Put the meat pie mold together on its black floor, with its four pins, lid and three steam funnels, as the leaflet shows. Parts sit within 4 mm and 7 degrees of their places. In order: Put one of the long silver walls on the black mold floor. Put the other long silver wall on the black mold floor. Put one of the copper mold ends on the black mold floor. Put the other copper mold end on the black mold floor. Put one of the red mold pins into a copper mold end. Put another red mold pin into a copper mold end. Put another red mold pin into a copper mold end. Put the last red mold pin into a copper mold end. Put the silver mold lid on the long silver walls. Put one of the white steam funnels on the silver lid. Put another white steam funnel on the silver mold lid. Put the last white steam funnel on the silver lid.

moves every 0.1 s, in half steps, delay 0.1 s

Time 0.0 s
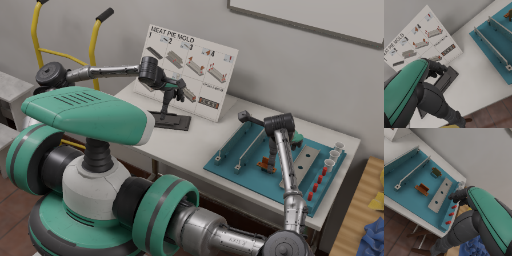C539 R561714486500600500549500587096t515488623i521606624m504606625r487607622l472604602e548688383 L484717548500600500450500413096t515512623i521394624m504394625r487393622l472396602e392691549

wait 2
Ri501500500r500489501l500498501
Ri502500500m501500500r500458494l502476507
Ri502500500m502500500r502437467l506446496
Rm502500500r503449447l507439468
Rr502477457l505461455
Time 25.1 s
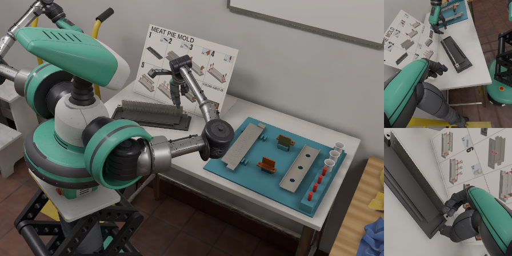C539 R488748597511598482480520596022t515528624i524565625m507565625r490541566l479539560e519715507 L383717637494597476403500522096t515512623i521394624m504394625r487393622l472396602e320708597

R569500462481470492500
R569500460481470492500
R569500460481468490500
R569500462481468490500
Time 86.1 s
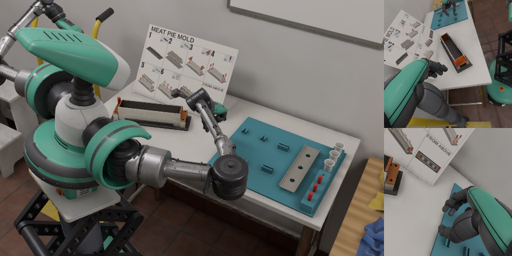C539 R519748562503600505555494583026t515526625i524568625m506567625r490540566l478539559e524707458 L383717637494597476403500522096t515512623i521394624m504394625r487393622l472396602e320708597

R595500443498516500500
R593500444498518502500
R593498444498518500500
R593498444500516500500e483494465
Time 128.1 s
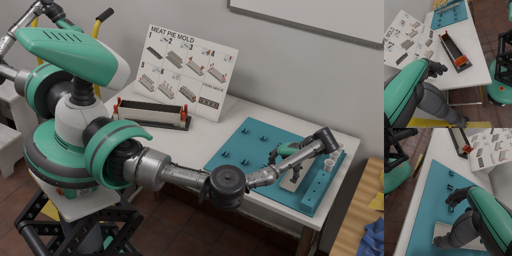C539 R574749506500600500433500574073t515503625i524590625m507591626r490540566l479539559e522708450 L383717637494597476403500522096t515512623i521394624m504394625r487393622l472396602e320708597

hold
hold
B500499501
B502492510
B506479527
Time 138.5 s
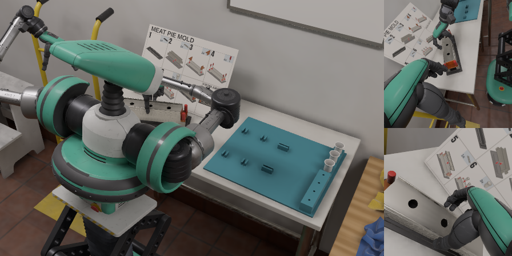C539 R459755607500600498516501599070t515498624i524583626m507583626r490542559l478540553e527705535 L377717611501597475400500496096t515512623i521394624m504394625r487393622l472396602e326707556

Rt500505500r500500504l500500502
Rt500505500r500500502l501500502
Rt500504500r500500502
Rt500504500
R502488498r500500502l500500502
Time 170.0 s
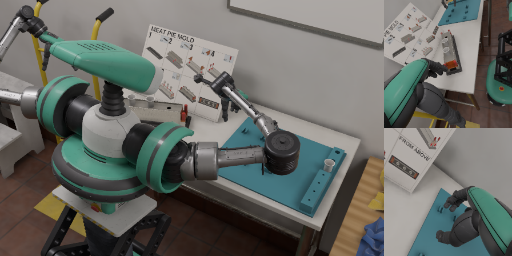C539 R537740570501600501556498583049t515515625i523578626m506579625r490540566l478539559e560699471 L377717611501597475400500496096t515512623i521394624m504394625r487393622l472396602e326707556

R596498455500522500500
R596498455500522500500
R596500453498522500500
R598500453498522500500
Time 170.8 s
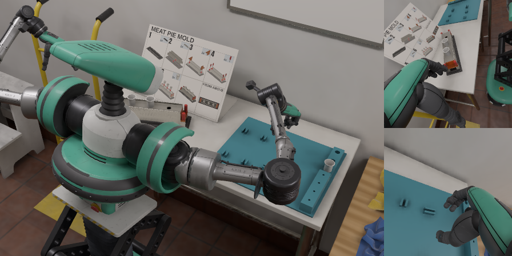C539 R580739550501600500580499560049t515515625i523578626m506579625r490540566l478539559e557703450 L377717611501597476400500496096t515512623i521394624m504394625r487393622l472396602e327708556

R596498455500520500500
R596500455500522500500
R596500455500522500500
R592502456500522500500e502496504
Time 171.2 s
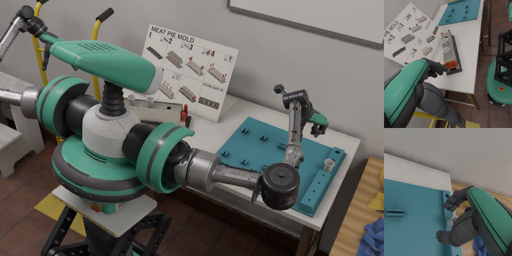C539 R601739540500600500588500547049t515515625i523578626m506579625r490540566l478539559e556704447 L377717611501597476400500496096t515512623i521394624m504394625r487393622l472396602e327708556

R577510463500518498500e505492506
R560522473500514498500
R535542485
R514556495500504498500
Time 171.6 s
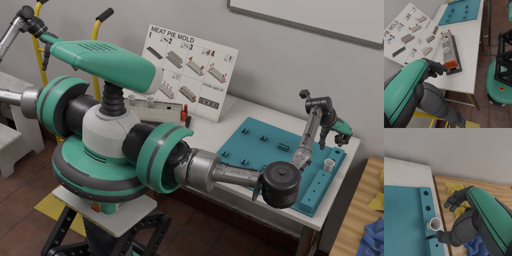C539 R619742532500600500594500535049t515515625i523578626m506579625r490540566l478539559e556703448 L377717611501597476400500496096t515512623i521394624m504394625r487393622l472396602e327708556

R504556498
R500546500
R498526500
hold
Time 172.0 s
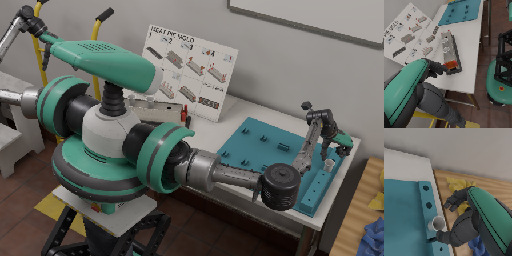C539 R621753531500600500594500533049t515515625i523578626m506579625r490540566l478539559e556705448 L377717611501597476400500496096t515512623i521394624m504394625r487393622l472396602e327708556

R500498500
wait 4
R500498502
hold
hold
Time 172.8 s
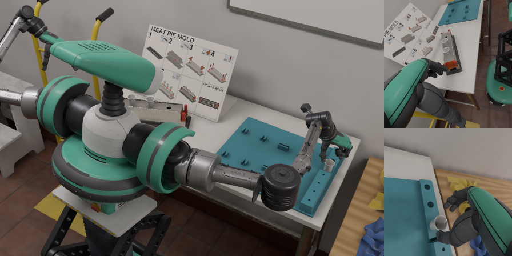C539 R621754531501600500594499533049t515515625i523578626m506579625r490540566l478539559e556705448 L377717611501597476400500496096t515512623i521394624m504394625r487393622l472396602e327708556

hold
R500518498
R500538496500498500500
R500544496
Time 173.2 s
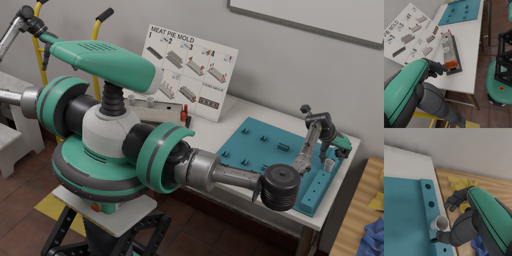C539 R620757531501600500594499533049t515515625i523578626m506579625r490540566l478539559e556705448 L377717611501597476400500496096t515512623i521394624m504394625r487393622l472396602e327708556

R500538498
R498522500
hold
hold
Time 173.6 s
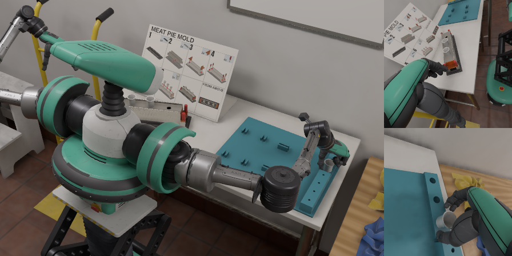C539 R620763531500600500594500534049t515515625i523578626m506579625r490540566l478539559e556707448 L377717611501597476400500496096t515512623i521394624m504394625r487393622l472396602e327708556

Rt500503500i500497500m500498501
Rt500505500i500495500m500495501
Rt500506500i500495500m500495500
Rt500505500i500494500m500494500
Rt500505500i500494500m500494500
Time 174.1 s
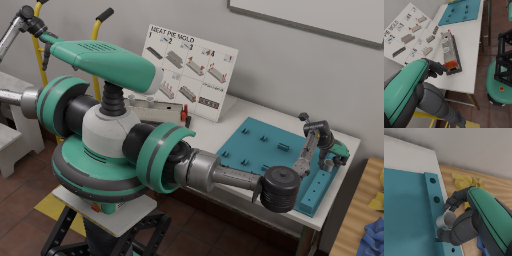C539 R620763531500600500594500534041t515519625i523574626m506575626r490540566l478539559e556707448 L377717611501597476400500496096t515512623i521394624m504394625r487393622l472396602e327708556

Rt500505500i500494500m500494500
Rt500505500i500494500m500494500
Rt500506500i500494500m500494500
Rt500506500i500494500m500494500
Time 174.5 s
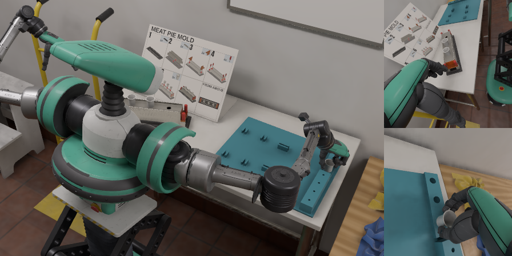C539 R620763531500600500594500534028t515524625i523567626m506567626r490540566l478539559e556707447 L377717611501597476400500496096t515512623i521394624m504394625r487393622l472396602e327708556

Rt500501500i500494500m500494500
Rt500500499m500499499
Rt501508498i500498499m500497498
Rt501513497i500498499m500497498r500500497l501501498
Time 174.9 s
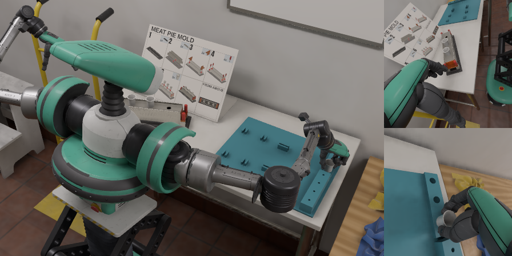C539 R620763531500600500594500534023t515524625i524561626m506563626r490540566l478539559e556707447 L377717611501597476400500496096t515512623i521394624m504394625r487393622l472396602e327708556

R500494500l501501497
R500484500t501510498i499496499r500500497
R500466500m500495498r500500497l501500498
R498448500r500500497l500500498
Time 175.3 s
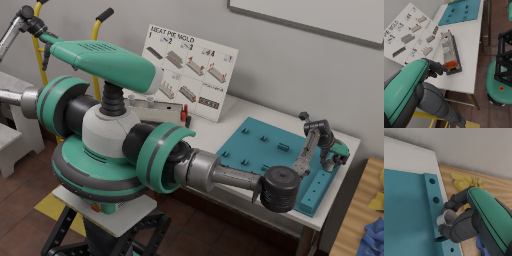C539 R620762531500600500594500534021t515527625i524562626m506564626r490540563l479540557e556706447 L377717611501597476400500496096t515512623i521394624m504394625r487393622l472396602e327708556

R490430503500498500500
R483420508500496500500r500501497l500500498
R471424515500492500500
R460436522500490502500l501501498
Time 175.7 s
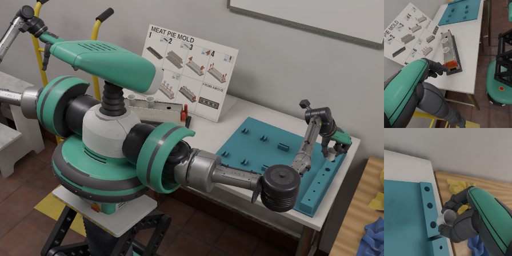C539 R619748532501600500594499535021t515527625i524562626m506564626r490540560l479540555e556705447 L377717611501597476400500496096t515512623i521394624m504394625r487393622l472396602e327708556

R446452527500486502500
R437464534500484500500r500501499l500501499
R425476539500482500500
R414488544500478500500e502492504
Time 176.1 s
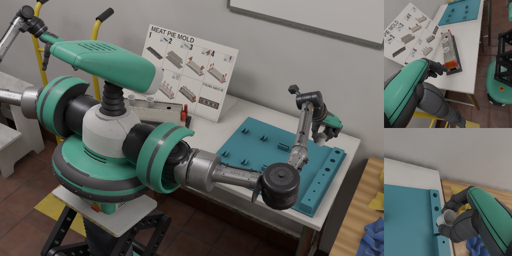C539 R607737537501600501590499544021t515527625i524562626m506564626r490541558l479541553e556703447 L377717611501597475400500496096t515512623i521394624m504394625r487393622l472396602e327708556

R408496546500476500500e505488508
R404498549500476502500
R404500549500476502500
R404500549500476502500
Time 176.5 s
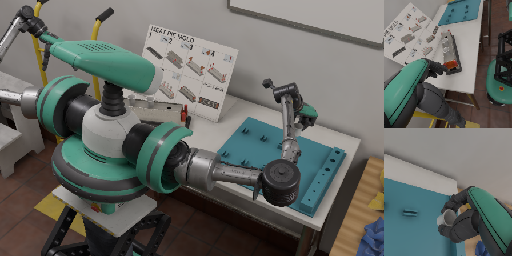C539 R588735547501600501581499559021t515527625i524562626m506564626r490542558l478541553e556701449 L377717611501597475400500496096t515512623i521394624m504394625r487393622l472396602e327708556

R404500549500476502500
R404498549500476500500
R404500549500476500500
R404500549500476502500e508484547
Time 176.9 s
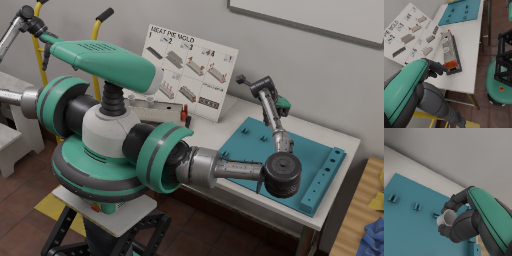C539 R566735558501600501569499572021t515527625i524562626m506564626r490542558l478541553e558700455 L377717611501597476400500496096t515512623i521394624m504394625r487393622l472396602e327708556

R404500549500474502500
R404498549500474500500
R404500549500476500500
R404500549500476502500
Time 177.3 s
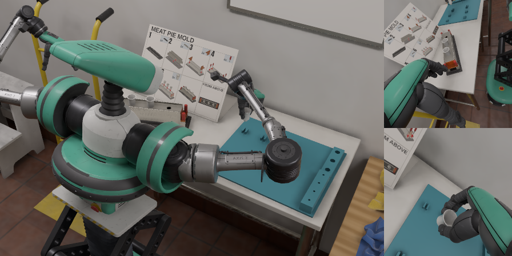C539 R545735568500600500554500584021t515527625i524562626m506564626r490542558l478541553e560697467 L377717611501597476400500496096t515512623i521394624m504394625r487393622l472396602e326707556

R404500547502476502500e496484567
R404498547502476502500
R404498549500476500500
R404498549500476500500
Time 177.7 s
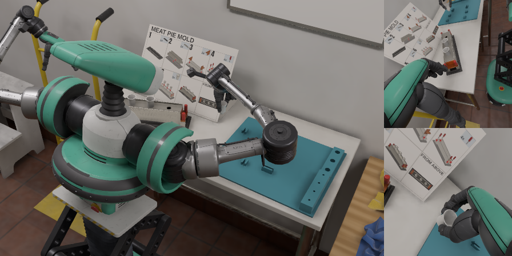C539 R527736577500600501540500592021t515527625i524562626m506564626r490542558l478541553e559695482 L377717611501597476400500496096t515512623i521394624m504394625r487393622l472396602e327708556

R404500549502476502500e477488576
R404500549502476502500
R404500549502476500500
R404502547500476500500
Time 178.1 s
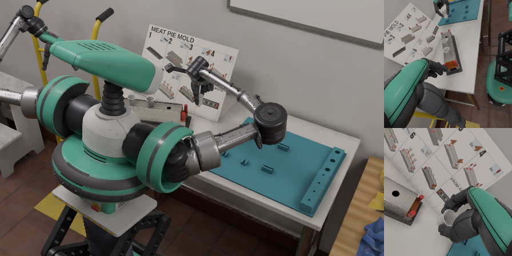C539 R503735589499600501521500598021t515527625i524562626m506564626r490542558l478541553e554692500 L377717611501597476400500496096t515512623i521394624m504394625r487393622l472396602e326707556

R406500546500476502500e458496572
R412504544502478502500e457496564
R435518532502484500500
R462534519502490500500t501509498i499495498m500496499r500501499
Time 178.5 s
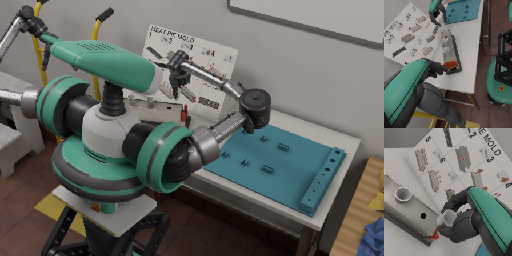C539 R483736600499600500503500600021t515527625i524562626m506564626r490542558l478541553e545692516 L377717611501597476400500496096t515512623i521394624m504394625r487393622l472396602e327708556

R485542507
R496540502
R500526500
hold
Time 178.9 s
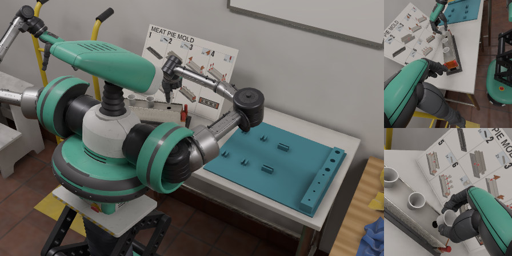C539 R477744602499600501499499600021t515527625i523562625m506564626r490542557l478541552e543696520 L377717611501597476400500496096t515512623i521394624m504394625r487393622l472396602e327708556

hold
hold
R500500498502500498500
R500502496504500496500
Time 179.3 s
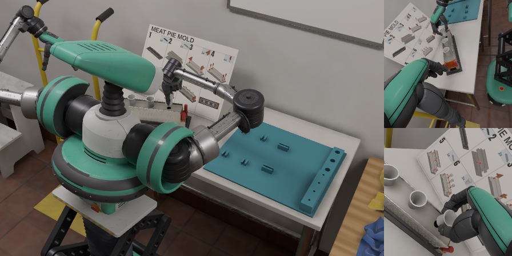C539 R477746602499600501499499600021t515527625i523562625m506564626r490542557l478541552e543696520 L377717611501597476400500496096t515512623i521394624m504394625r487393622l472396602e327708556

R500504496504498496500
R502506496504498496500
R500508496
R500508498
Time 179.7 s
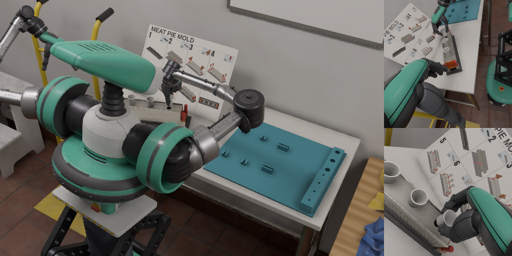C539 R477746602502600503498497600021t515527625i523562625m506564626r490542557l478541552e543696520 L377717611501597475400500496096t515512623i521394624m504394625r487393622l472396602e327708556

R500508500
R500510500
R500510500
R500508500
